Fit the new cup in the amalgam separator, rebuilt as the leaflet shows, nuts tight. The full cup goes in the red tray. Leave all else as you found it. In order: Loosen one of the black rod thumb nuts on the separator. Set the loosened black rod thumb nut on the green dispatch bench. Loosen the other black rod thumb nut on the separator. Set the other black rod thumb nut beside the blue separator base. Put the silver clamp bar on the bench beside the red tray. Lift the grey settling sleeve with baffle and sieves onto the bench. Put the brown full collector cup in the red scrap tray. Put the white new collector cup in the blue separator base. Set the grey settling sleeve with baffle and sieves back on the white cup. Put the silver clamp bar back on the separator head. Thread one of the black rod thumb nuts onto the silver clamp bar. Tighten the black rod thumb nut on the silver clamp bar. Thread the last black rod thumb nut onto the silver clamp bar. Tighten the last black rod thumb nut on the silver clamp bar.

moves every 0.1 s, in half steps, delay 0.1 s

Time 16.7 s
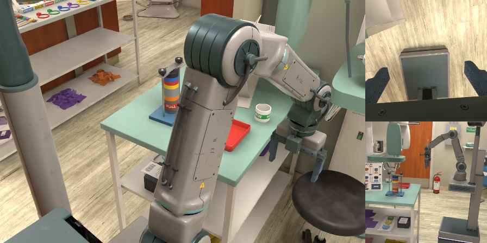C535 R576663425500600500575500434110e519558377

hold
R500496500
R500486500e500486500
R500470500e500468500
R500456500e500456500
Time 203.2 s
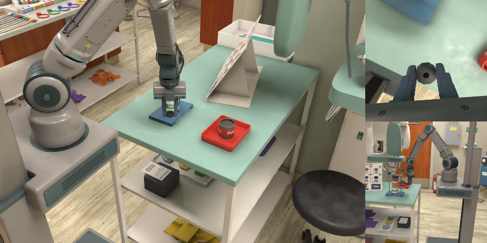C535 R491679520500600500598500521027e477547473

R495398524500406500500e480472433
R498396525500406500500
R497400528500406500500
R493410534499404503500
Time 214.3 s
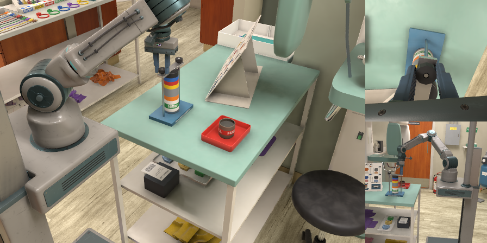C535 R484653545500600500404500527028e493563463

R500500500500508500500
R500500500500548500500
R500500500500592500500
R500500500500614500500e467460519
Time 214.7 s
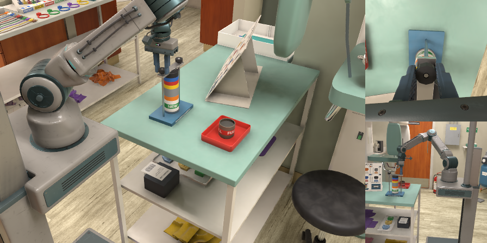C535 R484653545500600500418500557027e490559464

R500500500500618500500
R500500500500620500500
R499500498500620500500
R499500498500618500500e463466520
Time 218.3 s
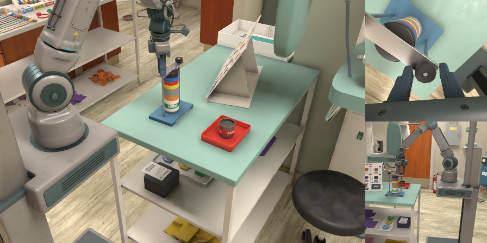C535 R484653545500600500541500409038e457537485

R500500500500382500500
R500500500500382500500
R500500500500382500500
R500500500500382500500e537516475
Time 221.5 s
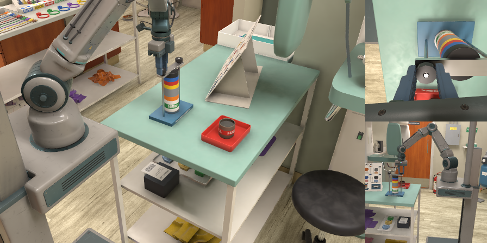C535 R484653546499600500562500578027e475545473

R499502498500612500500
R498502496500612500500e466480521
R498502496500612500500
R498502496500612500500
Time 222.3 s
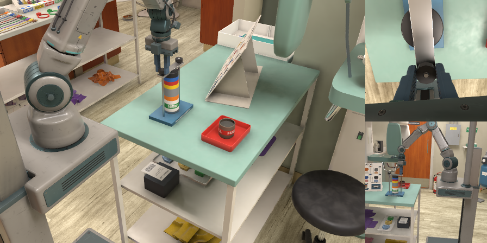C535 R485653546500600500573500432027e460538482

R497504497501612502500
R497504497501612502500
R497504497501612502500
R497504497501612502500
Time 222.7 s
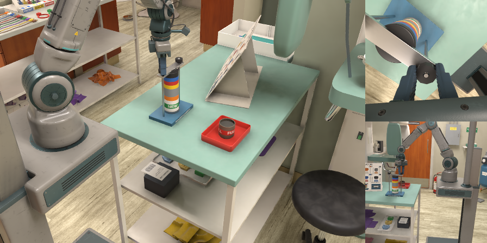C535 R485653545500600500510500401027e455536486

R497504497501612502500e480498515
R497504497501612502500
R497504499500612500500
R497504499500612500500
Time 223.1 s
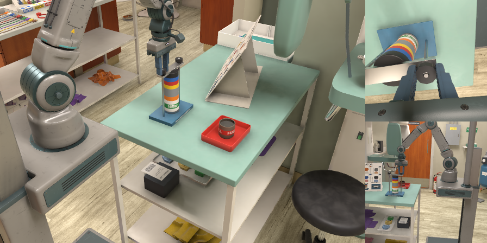C535 R485653545500600500434500425027e450536489

R497504499500604500500
R497504499500566500500
R497504499500526500500
hold
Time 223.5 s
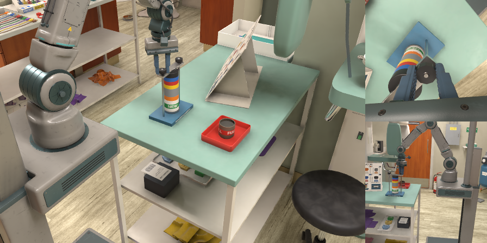C535 R484653545500600500403500477027e446535493

hold
R497504499500452500511e517500488
R497504499500406500500
R500502500500388500500
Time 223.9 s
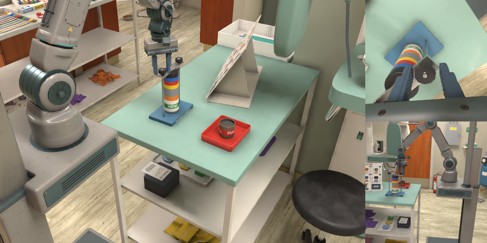C535 R484654545500600500415500447038e448535491

R500500500500388500500
R498500501500388500500
R500500500498388501500
R500500500498388501500e528506479
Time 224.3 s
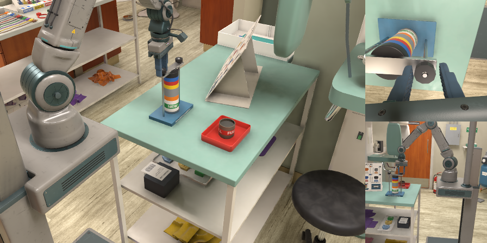C535 R484654545500600500481500402038e453536488

R501500502500388500500
R500500500500388500500
R500500500500388500500
R500500500500388500500e532510478
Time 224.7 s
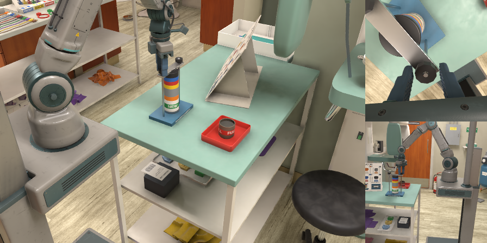C535 R484654545500600500560500420038e458537484

R499500498500388500500
R502500499500388500500
R500500500498388501500
R500500500498388501500e536518478
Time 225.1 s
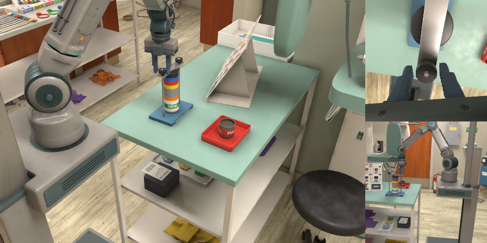C535 R484654545500600500599500489038e465540479

R500500500500388500500
R500500500500388500500
R500500500500388500500e537522475
R500500500500388500500
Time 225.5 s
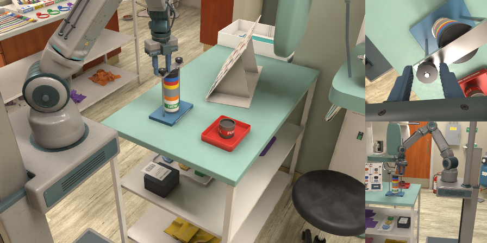C535 R484654545500600500575501566038e473544474

R499500498500388500500
R500500500500388500500e540530476
R500500500500388500500
R502500499500388500500
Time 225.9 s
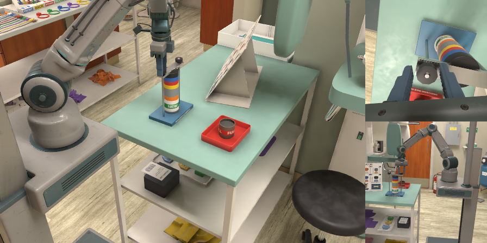C535 R484653545500600500503500600038e481550469

R500500500500388500500e538538477
R498500501500388500500
R500500500500390500500
R500500500500388500500e536542482
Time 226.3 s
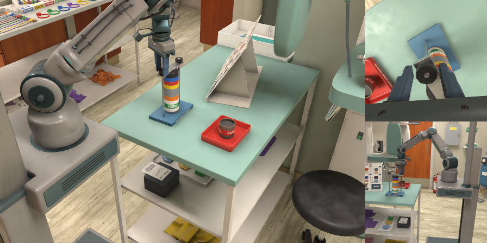C535 R484653545500600500429500570038e489558465

R501500502500396500480
R501502502500434500500
hold
R500500500500496500500
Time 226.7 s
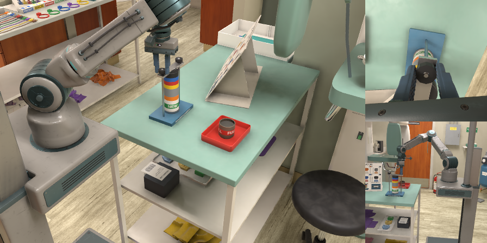C535 R484653545500600500404500527028e493564463

R500500500500508500500
R500500500500546500500
R500502500500590500500e476468510
R500502500500610500500
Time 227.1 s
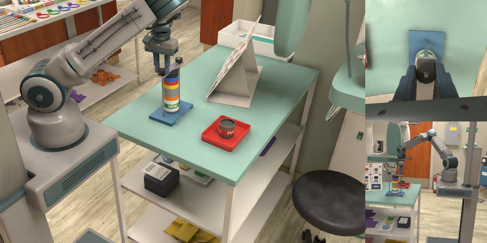C535 R484653545500600500417500556028e490560464

R500502500500614500500
R500502500500614500500e464460518
R499502498500614500500
R499502498500614500500
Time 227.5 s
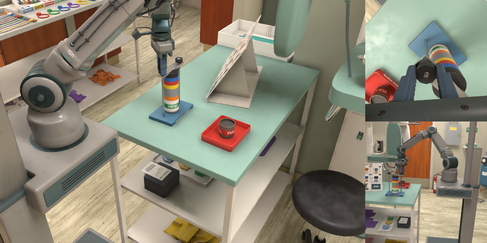C535 R484653545500600500486500599028e483552468

R499502498500616500500e462468523
R499502498500614500500
R499502498500614500500
R499502498500614500500
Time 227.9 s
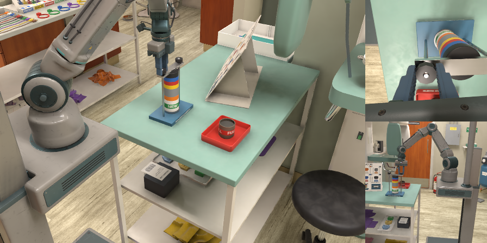C535 R484653546500600500565500576028e474545473

R499502498500614500500
R498502496498614501500e466482523
R498502496498614501500
R498502496500614500500
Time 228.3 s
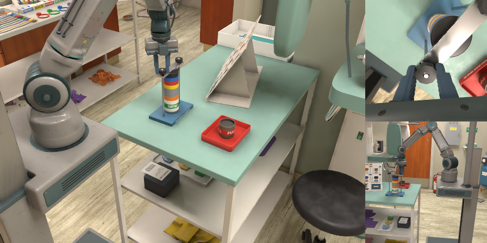C535 R484654545500600500600500503027e467541478

R497500499500614500500
R497500499500614500500e472488521
R497502499500614500500
R499502498500614500500
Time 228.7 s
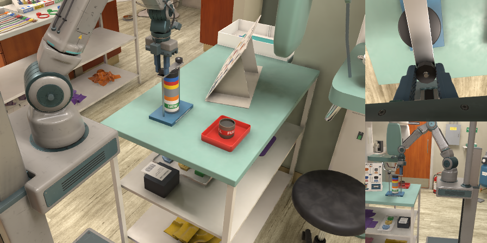C535 R484654545500600500569500427027e460538483

R499502498500614500500
R499502498500614500500
R499502498500614500500
R497502499500616500500e478496514
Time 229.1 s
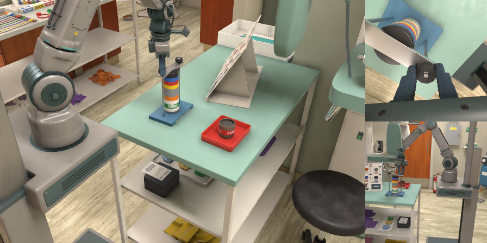C535 R484654545500600500502500400027e455536486

R497502499500616500500
R499502498502614499500
R499502498502614499500
R499502498502614499500
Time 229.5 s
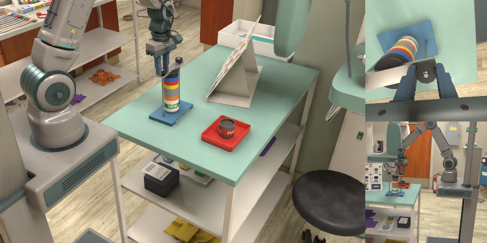C535 R484654545500600500420500440027e449536491

R499502498502606499500
R499500498502568499500
hold
hold
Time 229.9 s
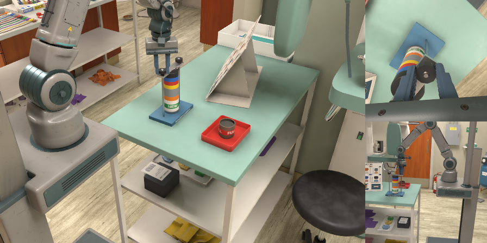C535 R484654546500600500401500487027e445535493

hold
R497500499500454500511
R497500499500406500500e523500482
R499500498500386500500
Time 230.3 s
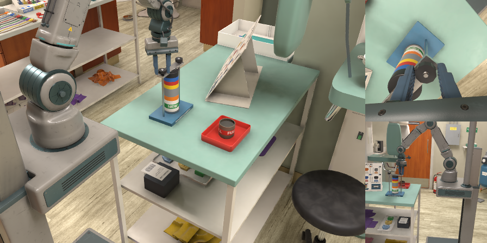C535 R484654545500600500410500456038e448535492

R502500499500386500500
R500500500500386500500
R500500500500386500500
R500500500500388500500e528504479
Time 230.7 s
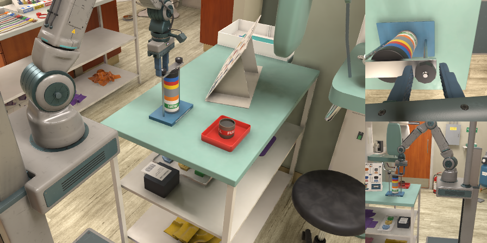C535 R484654545500600500463500407038e451536489

R500500500500388500500
R500500500500388500500
R500500500500386500500
R500500500500386500500
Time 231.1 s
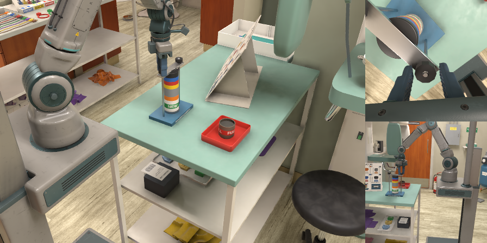C535 R484654545500600500552500415038e458537484

R500500500500388500500e534512477
R500500500500388500500
R500500500500388500500
R500500500500388500500
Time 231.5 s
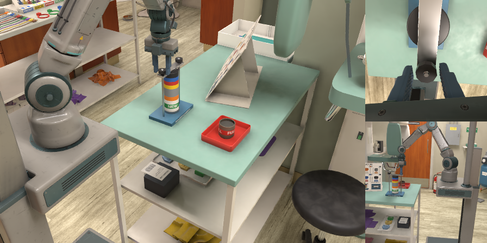C535 R484654545500600500598500481038e465540479

R500500500500388500500e535518476
R500500500499388498500
R500500500499388498500
R500500500500386500500e539526474
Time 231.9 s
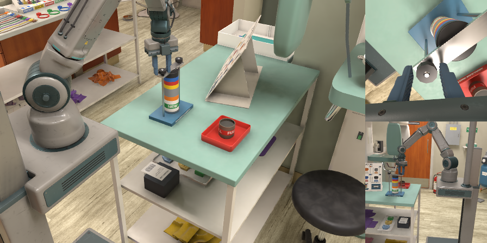C535 R484654545500600500580500559038e472543475

R500500500498388501500
R502500499500388500500
R500500500500394500480e538530477
R499500498500434500500
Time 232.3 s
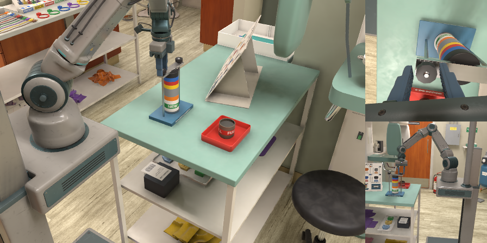C535 R484653545500600500512500599029e480550470

R499500498500476500500
hold
R499500498500508500500
R499500498500548500500
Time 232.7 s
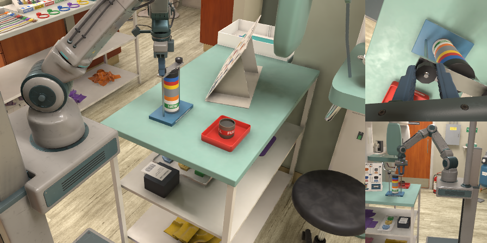C535 R484653545500600500503500600029e481550469

R499502498500592500500
R499502498500614500500e464472522
R499502498500618500500
R499502498500618500500
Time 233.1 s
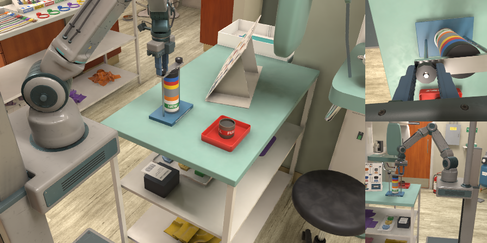C535 R484653546500600500561500579029e476546472

R499502498500618500500
R498502496500618500500
R498502496500620500500e466482521
R498502496500620500500
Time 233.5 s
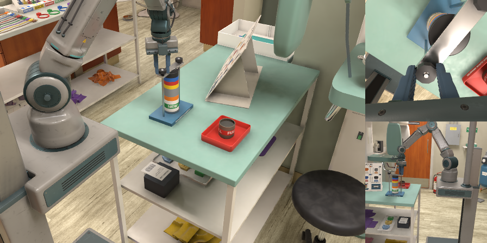C535 R484654546500600500600500495029e466540479

R498502496500612500500
R498502496500572500500
hold
hold
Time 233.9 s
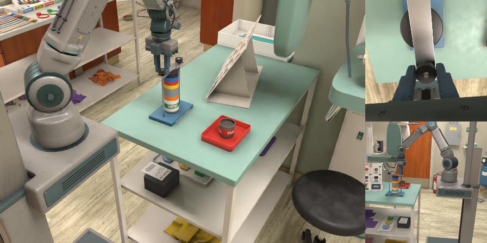C535 R484654546500600500584500446029e462538482

hold
R497502497500528500500
R497502497500556500500
R497502497500566500500
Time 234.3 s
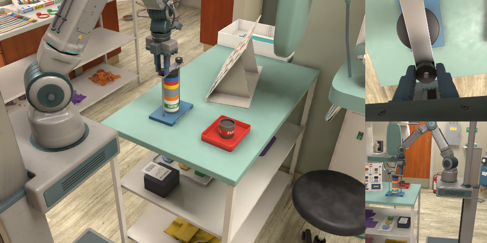C535 R485654546500600500576500435029e461538482

R497502497500568500500
R497502497500568500500
R497502497500568500500e491498508
R497502497501568502500
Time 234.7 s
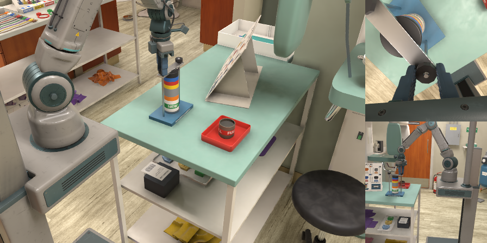C535 R485654546500600500532500405029e457537485

R497502497501568502500
R497502497500568500500
R497502497500568500500
R497502497500568500500
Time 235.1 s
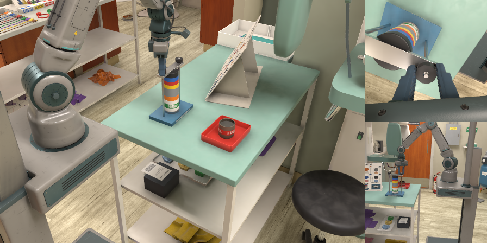C535 R485654545500600500484500401029e454536487

R497502499500566500500
R497502499501552502500
R500500500500480500500
hold
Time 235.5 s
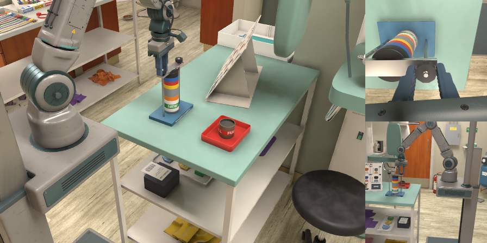C535 R484654546500600500463500407029e452536489

hold
hold
hold
R502500499500514500500
R502500499500530500500
